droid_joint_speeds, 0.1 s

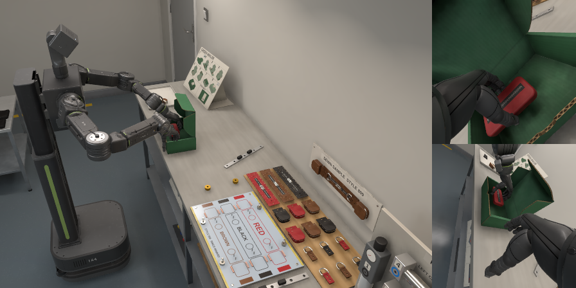R joints 69 78 -72 108 102 -55 -30, 479 -305 949, 0 0 -100, 60 80 0, 81, tips 13 -10 103, 18 89 104, 4 90 105, -11 90 102, -24 88 86. L joints 72 12 -87 86 37 -73 71, 569 -60 874, 2 -1 -100, -99 17 -2, 50, tips 11 -1 105, 17 -65 105, 3 -64 105, -11 -62 102, -23 -61 92. Torso joints 701. Base. Camera 188 -1796 1947, 28 78 -55, 94 -33 1

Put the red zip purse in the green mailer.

[0.00, 0.00, 0.00, 0.00, 0.00, 0.00, 0.00, 0.00, 0.000, 0.000, 0.000, 0.000, 0.000, 0.000, 0.000, 0.000, 0.000, 0.000, 0.000, 0.000, 0.000, 0.000, 0.000, -0.12, -0.05, -0.04, -0.13, -0.11, 0.11, 0.02, 0.56, -0.010, 0.030, 0.000, -0.007, -0.010, 0.003, 0.000, 0.000, 0.000, 0.008, -0.013, 0.005, 0.000, 0.000, 0.000, 0.000, 0.000, 0.000, 0.00]
